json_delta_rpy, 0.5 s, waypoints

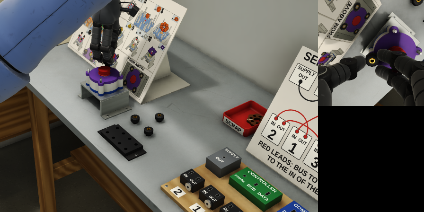R 656 5 135, 0 0 -100, -88 -48 0, 16, tips 0 -20 176, 15 19 178, -15 19 178. Camera -159 -977 832, 60 57 -56, 71 -70 5

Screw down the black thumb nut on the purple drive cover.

{"arm": {"position": {"x": -0.9, "y": 0.3, "z": -0.1}, "rotation": {"roll": -0.2, "pitch": -0.2, "yaw": 56.6}, "thumb": {"thumb_x": 0.0, "thumb_y": 0.5, "thumb_z": 0.1}, "index": {"index_x": 0.0, "index_y": 0.3, "index_z": 0.3}, "middle": {"middle_x": 0.0, "middle_y": 0.6, "middle_z": -0.4}}}
